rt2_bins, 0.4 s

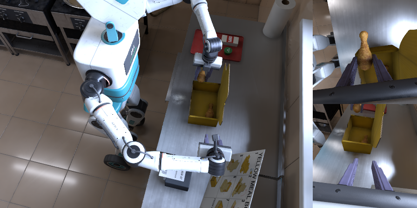R 569 -227 999, -7 71 -70, 100 9 -1, 41. L 463 104 975, -9 0 -100, 99 7 -9, 43. Base. Camera 475 -759 2185, -14 47 -87, 97 25 -2

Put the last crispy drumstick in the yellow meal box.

0 128 128 128 128 128 128 174 139 41 123 127 133 130 171 128 128 128
